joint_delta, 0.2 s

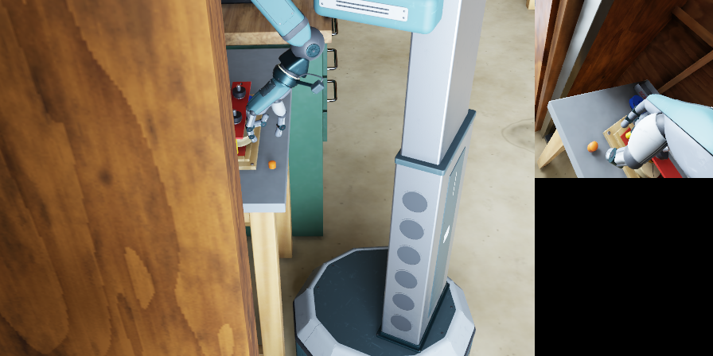R joints -46 80 134 -71 0, 247 220 950, 0 0 -100, 69 72 0, 28, tips 15 18 124, 15 76 125, 6 44 74. Torso joints 966. Base. Camera -408 1299 1847, 40 -66 -63, -87 -48 -6

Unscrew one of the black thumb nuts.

R539423552530534499t500500500i500500500m500500500 B500500500
